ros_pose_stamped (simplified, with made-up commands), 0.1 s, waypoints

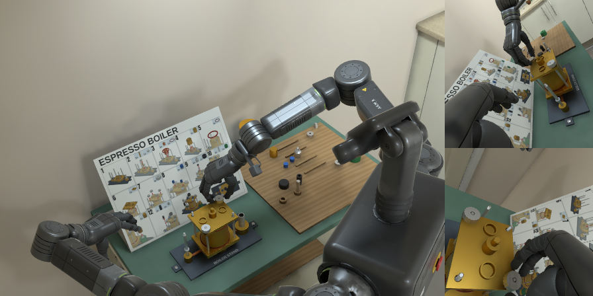R 509 -114 153, 3 2 -100, 73 68 3, 29, tips 14 25 124, 24 70 125, 6 68 125, -10 41 60, -22 40 55. L 597 194 210, -4 -28 -96, 10 95 -28, 96, tips 15 12 123, 21 -106 124, 4 -106 125, -13 -107 122, -28 -104 102. Base. Camera -147 727 1281, 45 -60 -66, -83 -56 -6
right_pose: {position: {x: 0.5090, y: -0.1143, z: 0.1530}, orientation: {x: 0.399, y: 0.917, z: 0.016, w: 0.007}}
right_gripper: {position: 0.0289}
right_thumb: {thumb_x: 0.0140, thumb_y: 0.0250, thumb_z: 0.1238}
right_index: {index_x: 0.0235, index_y: 0.0698, index_z: 0.1249}
right_middle: {middle_x: 0.0062, middle_y: 0.0681, middle_z: 0.1254}
right_ring: {ring_x: -0.0099, ring_y: 0.0413, ring_z: 0.0601}
right_little: {little_x: -0.0217, little_y: 0.0401, little_z: 0.0548}
left_pose: {position: {x: 0.5966, y: 0.1938, z: 0.2096}, orientation: {x: -0.051, y: -0.988, z: 0.142, w: 0.011}}
left_gripper: {position: 0.0960}
left_thumb: {thumb_x: 0.0150, thumb_y: 0.0120, thumb_z: 0.1231}
left_index: {index_x: 0.0211, index_y: -0.1057, index_z: 0.1242}
left_middle: {middle_x: 0.0040, middle_y: -0.1062, middle_z: 0.1253}
left_ring: {ring_x: -0.0125, ring_y: -0.1069, ring_z: 0.1215}
left_little: {little_x: -0.0281, little_y: -0.1044, little_z: 0.1022}
base: {forward: 0.0000, left: 0.0000, turn_left: 0.000}

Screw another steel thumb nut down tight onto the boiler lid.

right_pose: {position: {x: 0.5082, y: -0.1146, z: 0.1518}, orientation: {x: 0.394, y: 0.919, z: 0.016, w: 0.005}}
right_gripper: {position: 0.0286}
right_thumb: {thumb_x: 0.0142, thumb_y: 0.0247, thumb_z: 0.1239}
right_index: {index_x: 0.0239, index_y: 0.0690, index_z: 0.1254}
right_middle: {middle_x: 0.0062, middle_y: 0.0679, middle_z: 0.1253}
right_ring: {ring_x: -0.0099, ring_y: 0.0409, ring_z: 0.0646}
right_little: {little_x: -0.0211, little_y: 0.0390, little_z: 0.0595}
left_pose: {position: {x: 0.5969, y: 0.1940, z: 0.2081}, orientation: {x: -0.047, y: -0.989, z: 0.142, w: 0.011}}
base: {forward: 0.0002, left: -0.0001, turn_left: 0.000}
